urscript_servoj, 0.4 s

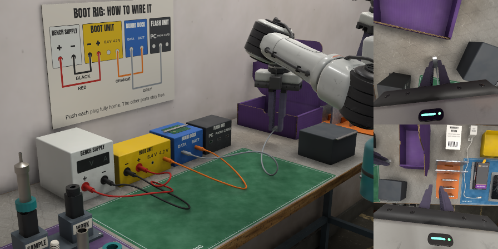R joints 141 71 -114 111 -76 96 -142, 426 -360 218, 25 0 -97, 0 -100 0, 22. L joints 102 -10 -106 53 110 -83 -4, 515 -78 59, 1 0 -100, -90 -44 0, 15. Torso joints 284. Base. Camera -362 991 485, 74 -61 -29, -64 -77 -1
servoj([2.4552, 1.2431, -1.9940, 1.9343, -1.3224, 1.6678, -2.4806]) # right
rq_move(212) # right
servoj([1.7830, -0.1670, -1.8537, 0.9271, 1.9268, -1.4466, -0.0749]) # left
rq_move(226) # left
set_torso([0.284])
set_base([0.000, 0.000, 0.0000])

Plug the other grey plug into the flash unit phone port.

servoj([2.4563, 1.2432, -1.9934, 1.9335, -1.3214, 1.6699, -2.4810]) # right
servoj([1.8472, 0.0349, -1.9067, 1.0739, 1.9740, -1.4321, 0.4551]) # left
rq_move(255) # left
